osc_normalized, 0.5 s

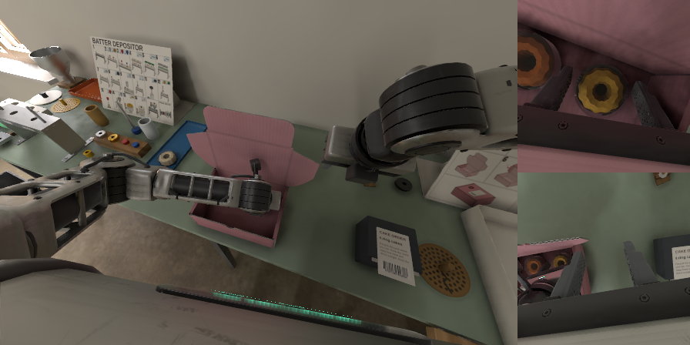R 358 -121 254, 44 -5 -90, -11 -99 0, 50. L 375 45 31, 44 0 -90, -1 -100 0, 78. Base. Head 9 54. Camera 112 11 536, 58 9 -81, 15 -99 0

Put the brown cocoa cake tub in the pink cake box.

[0.000, 0.000, 0.000, 0.000, 0.000, 0.000, 0.08, -0.045, 0.161, 0.541, -0.010, 0.026, 0.065, -0.46, 0.000, 0.000, 0.000, 0.000, 0.000]
